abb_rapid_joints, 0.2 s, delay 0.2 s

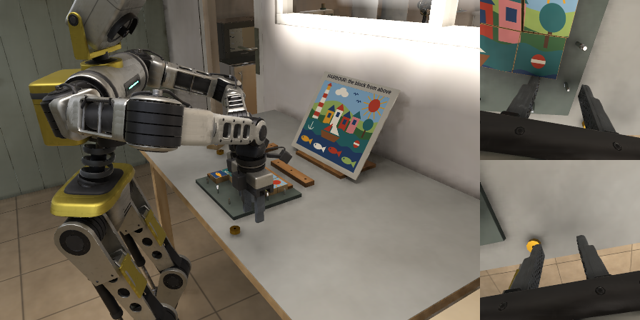R joints 101 41 -117 107 -88 69 30, 419 -171 87, 0 0 -100, 56 -83 0, 45. L joints 69 19 -89 101 66 -80 116, 396 -10 42, 9 -14 -99, 54 -82 17, 53. Torso joints 430. Base. Camera 468 -977 601, -8 90 -42, 100 7 -5
T_ROB_R: MoveAbsJ [100.8,40.9,-117.0,107.5,-88.0,68.7,30.2], vmax, fine, tool0;
T_ROB_R: g_MoveTo 45.4;
T_ROB_L: MoveAbsJ [69.3,19.4,-88.6,101.4,65.6,-79.6,115.8], vmax, fine, tool0;
T_ROB_L: g_MoveTo 53.4;
Set_torso [430.1];
Set_base [0.0,0.0,0.0];

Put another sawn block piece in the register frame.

T_ROB_L: MoveAbsJ [71.0,21.8,-86.7,105.9,67.5,-82.3,117.6], vmax, fine, tool0;
Set_base [-0.2,0.1,0.0];
